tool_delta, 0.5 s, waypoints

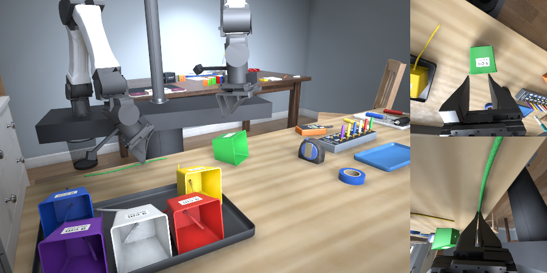R -205 350 774, 47 83 30, -54 0 84, 2. L 60 207 786, 10 99 3, 52 -8 85, 41. Camera 364, -1 34 94, 100 3 0

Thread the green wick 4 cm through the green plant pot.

R500500500500500500498 L425548569514552491495
